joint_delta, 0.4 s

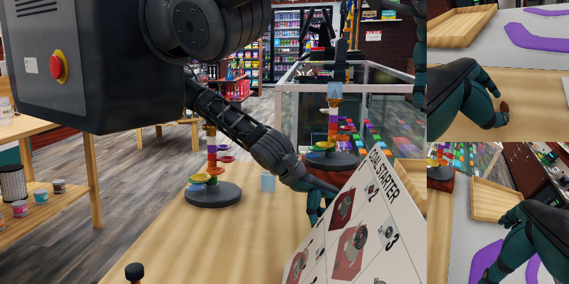R joints 18 138 -27 135 100 -25 35, 404 -399 339, 0 0 -100, 100 0 0, 96, tips 15 -12 123, 21 106 124, 4 106 125, -13 107 122. L joints 68 0 -111 84 30 -37 96, 396 -235 31, -20 -35 -91, -87 50 0, 17, tips 15 -24 124, 15 -70 125, 6 -43 74, -10 -40 66. Torso joints 421. Base. Camera -326 -595 437, 69 68 -25, 70 -71 -2

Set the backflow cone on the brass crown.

L481489498477487507500501t500501500i499500500m500500501r500500501
